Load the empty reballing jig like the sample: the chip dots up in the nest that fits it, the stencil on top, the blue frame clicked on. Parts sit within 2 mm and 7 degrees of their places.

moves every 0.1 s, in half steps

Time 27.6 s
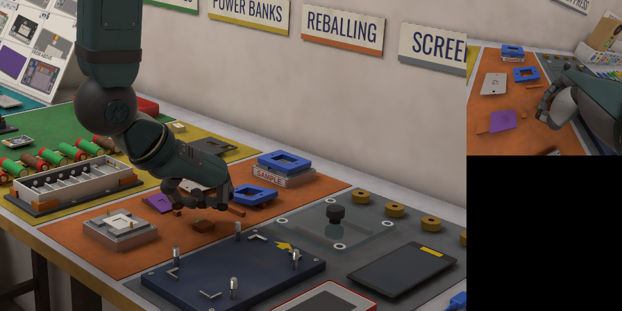C521 R491614503499592540600500505000t518538606i519554608m506543574e462479476

R501498497t500491500i499511500
R502494490496498500500t499485501i498516499
R501492484492496502500
R501494488t500494500i499507500
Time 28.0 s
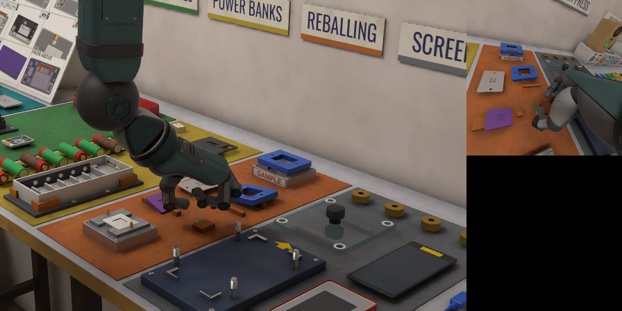C521 R492613501497593536600500506017t517525607i517568607m506544574e462477475

hold
hold
hold
hold
R498522510506502499500t500501500i500499500
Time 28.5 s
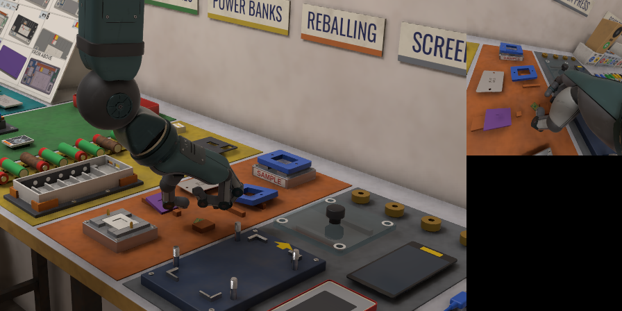C521 R492613500497593536600500506018t517524607i517570608m506544574e462477475

R498542519511506499500t500503499i501497499m500500499
R500536515t500504500i500496500m499500500
R500520504t500502499i500498499m500500499
Rt500501500i500499500m500500501
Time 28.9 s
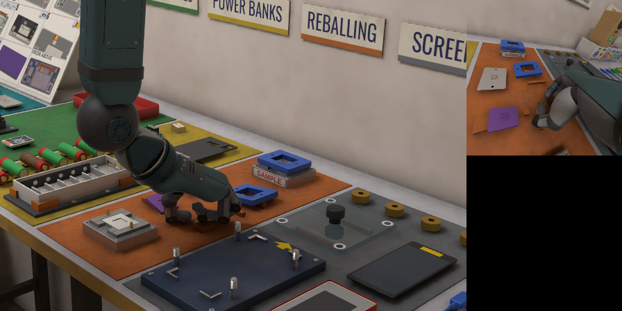C521 R492620504499591541600500504013t518528606i517567607m506544574e462485477

R499502498i500498500m501500500
Rt500501499i501497499m500500497
Rt500502499i501496499
Rt500503499m500500497
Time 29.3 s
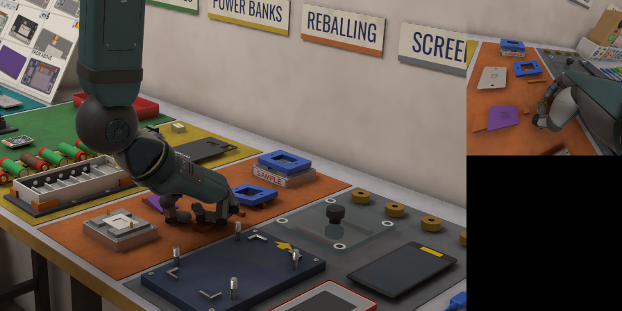C521 R491620503498591540600500504010t518529605i518564607m506544571e462485477

Ri500498500m500500497
Rt500502500i500498500m500500497
Rm500500497
Rm500500497
Rt500501501m500500499
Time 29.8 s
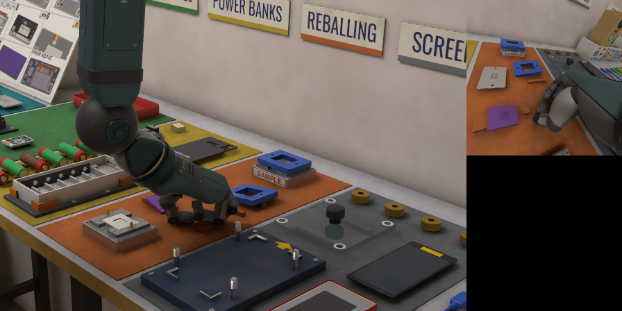C521 R491620503499591541600500504006t518532605i518561606m506544566e462485477

hold
Ri500499500m500500501
Rt500502500i500498501
Ri500498500
Ri500498500
Rt500502500i500498500m500500499
hold
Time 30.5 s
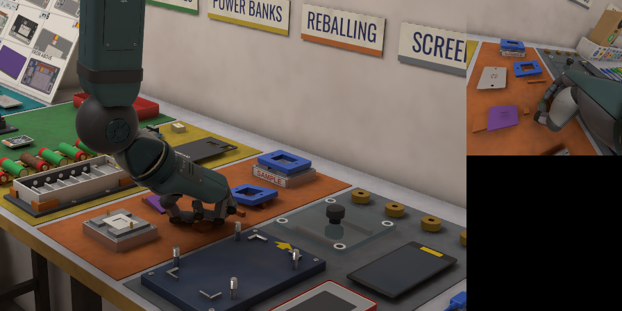C521 R492620503499591541600500504003t518533606i518559607m506544567e462485477

Rt500502499
Rt500503499i501497499
Rm500501499
hold
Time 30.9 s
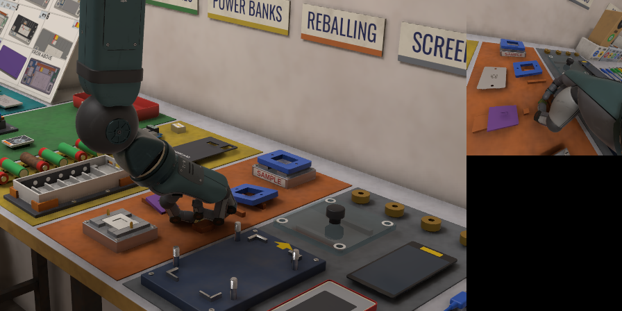C521 R492620503499591541600500504003t518533606i519559607m506544566e462485477

hold
R498502501
R497500504
R498500505
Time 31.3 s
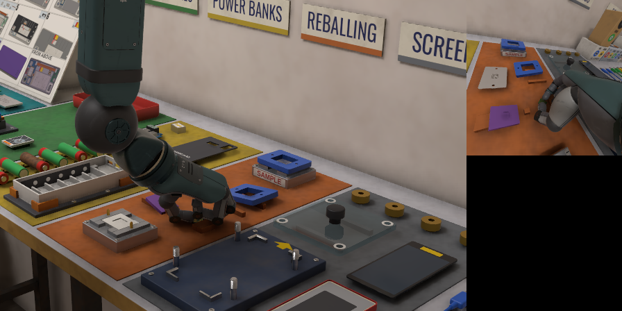C521 R491620504498591541600500504003t518534606i519559607m506545565e462485477

R498500505500500500500i500498499
R497496504t500502499m500499501
R498492501m500499502
R498480501500500500500
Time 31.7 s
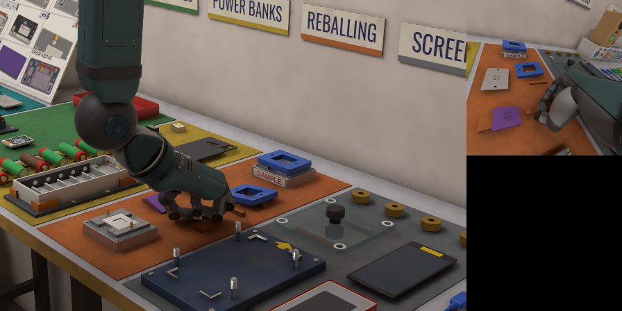C521 R491619504498591541600500504002t518534606i519559607m506544567e462484478

R500468500
R500472500
R498488501
hold
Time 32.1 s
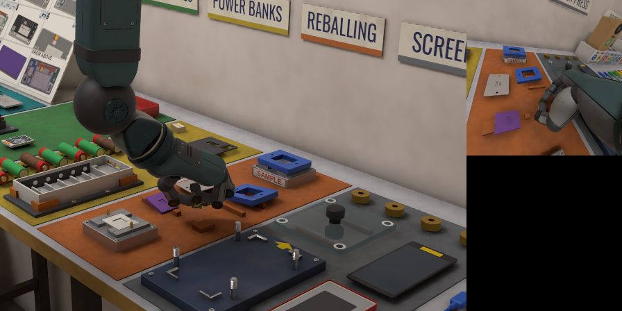C521 R491614504498591541600500504002t518534606i519559607m506544567e461479477

R500500500
hold
R494496496495494498500
R482490491487484495500
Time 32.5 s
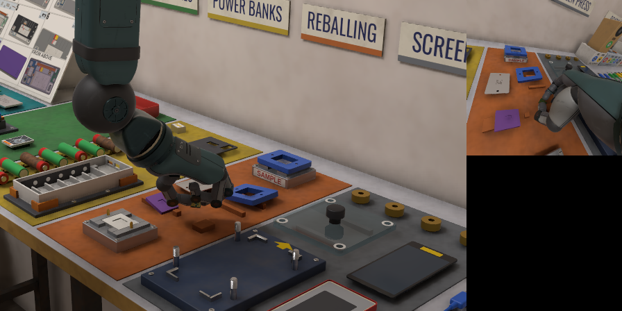C521 R490613504498592538600499508002t518534606i519559607m506544567e461479477

R473488489482478495500
R470490488480476494500
R469492486480476494500
R472492487480476496500
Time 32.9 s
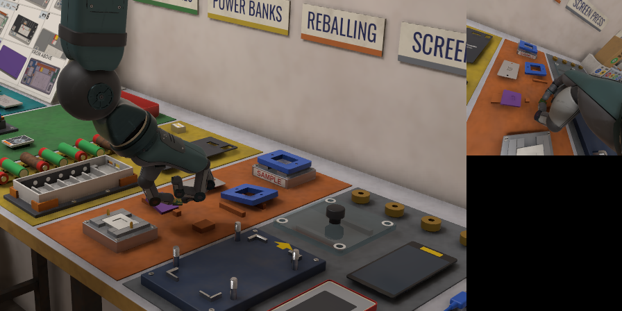C521 R483611500496597523597497526002t518534606i519559607m506544567e460474477

R470494488480474496500
R470496488481474493500
R470496488481474493500
R470498488480474496500
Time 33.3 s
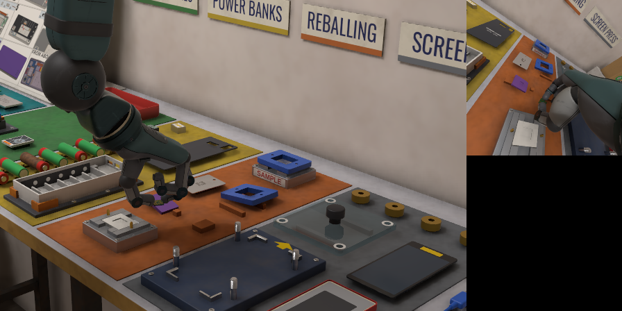C521 R477611496498600508589498545002t518534606i519559607m506544567e458471478

R469498486480474496500
R470498488482472495500
R470500488482472495500
R470502488482472495500
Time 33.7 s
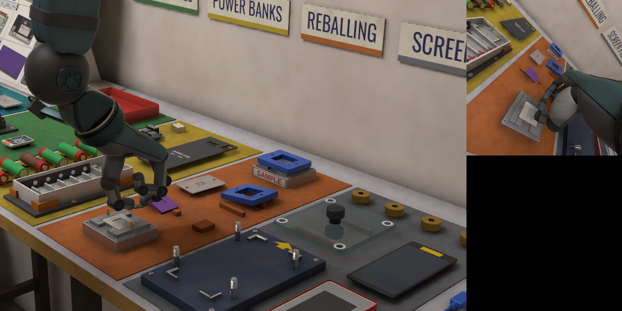C521 R470611493502600494578503563002t518534606i519559607m506544567e457469480

R469506486485474496500
R473512489485476496500
R481512491490482498500
hold
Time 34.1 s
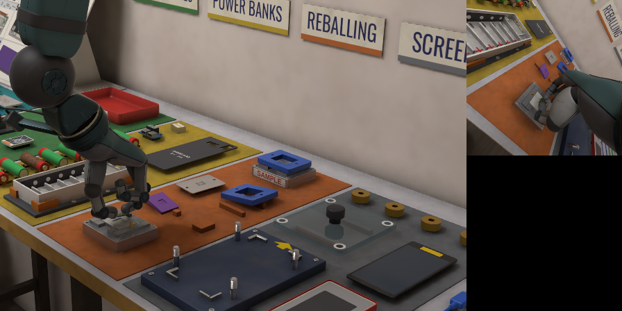C521 R465613490506599485568507573002t518534606i519559607m506544567e456471481

hold
R500500500500500500500
R500506500
R500510500
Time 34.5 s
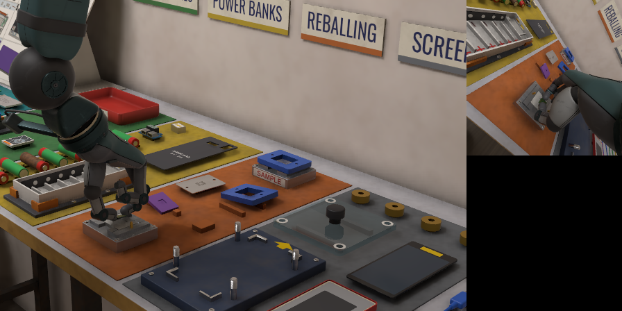C521 R465613490506599485567507574002t518534606i519559607m506544567e456471482

R500510500
R500510500
hold
hold
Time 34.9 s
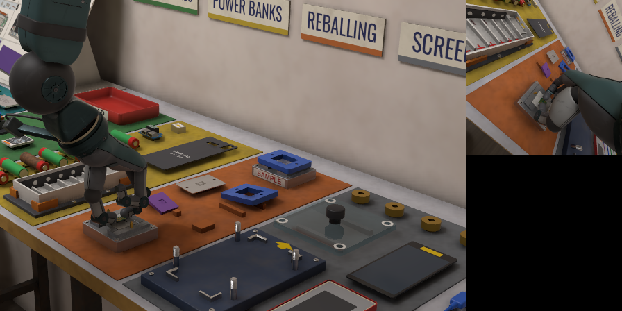C521 R466614491506599485568507573002t518534606i519558606m506544567e456473482

hold
R497504499
Rt500503499m500501499
Ri500498501m500501498
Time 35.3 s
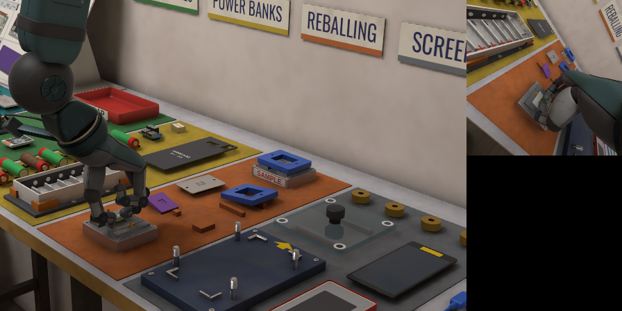C521 R465614491506599486567507574002t518534606i519558606m506544567e456473482

hold
Rt501504498
R500500500500500500500m500500499
hold
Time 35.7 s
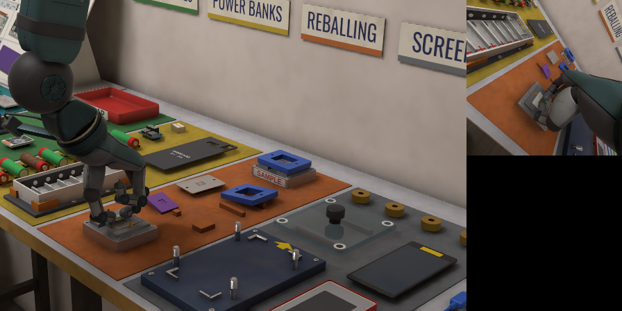C521 R465614491506599486567506574003t519534606i518558607m506545565e456472482

hold
hold
R500500500
hold
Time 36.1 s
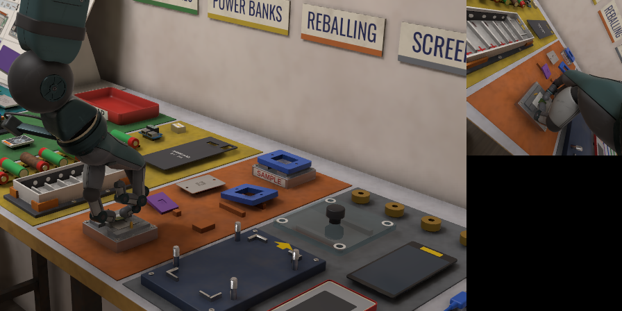C521 R465614491506599486567506574002t519534606i518558608m506545565e456472482

hold
hold
hold
R501504497498500501500t500502499i500499499
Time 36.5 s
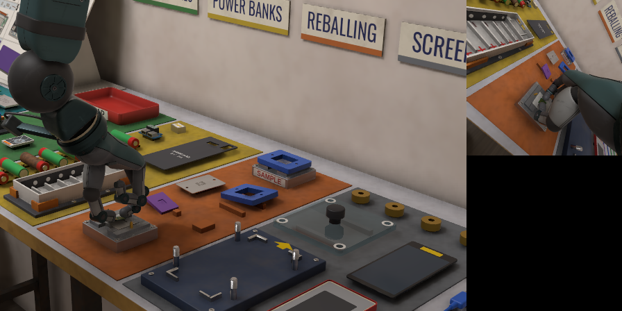C521 R465614491506599486567507574002t519534606i518558608m506545565e456472482

R501508497497500504500t500499500i500501500
R501506497497500504500t500497500i500503500
R501504497497500504500t500495500i499505501
R502502499504504498500t499492501i498511501m500499503
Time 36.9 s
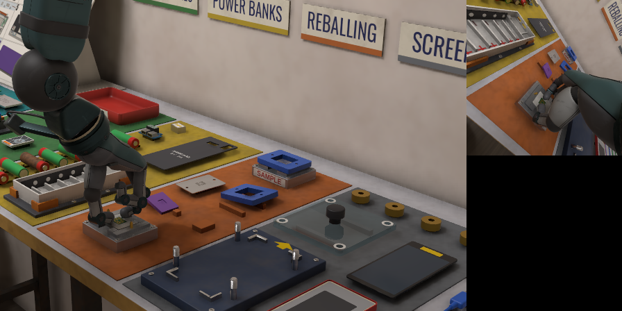C521 R465614491504599485568508573008t519530606i518560606m506545565e456472482

R505502502511506490500i498513502m500499505
R507500501514506487500t499497500i499511502m500499507
R505500502514506487500i499504501m500500506
R504500503509504491500i500499500
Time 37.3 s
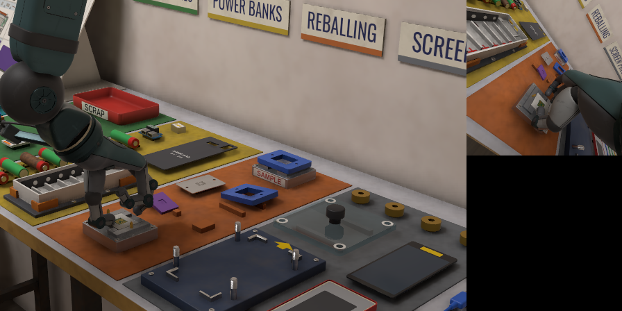C521 R467614492512599494571496570017t517525606i517572608m506543572e457476482

R504500505i500497500m500500502
R506502504
R504500505t499500500m500500501
R496498506500498500500i500499500
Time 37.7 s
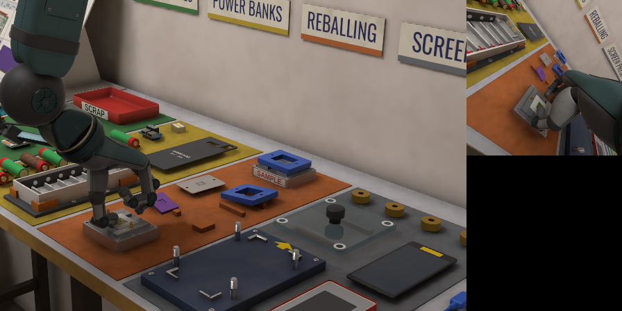C521 R468614493513599494571495570016t517525606i517569608m506543574e457476482

R492496511500496500500
R491496519500494500500
R496500524500494500500
R499504516500496500500
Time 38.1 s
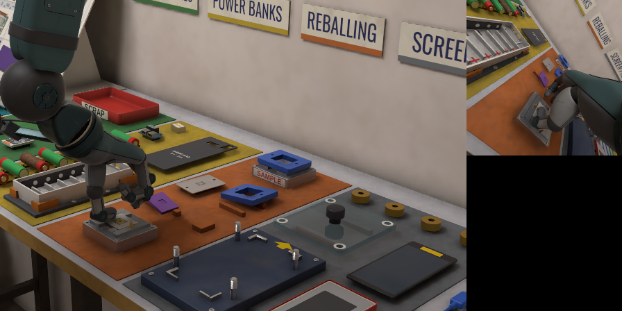C521 R466614497513599495568495573016t517525606i517569608m506543574e455476485

R503504505
R506502495500502500500
R508500489500504500500t501500500
R507496492
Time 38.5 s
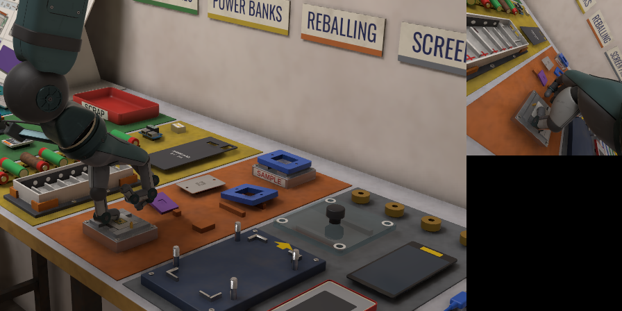C521 R468614496513599495569495572016t517525606i517569608m506543574e456476484

R501488493500502500500
R491470480495504504500
R484456466493504508500
R487468473
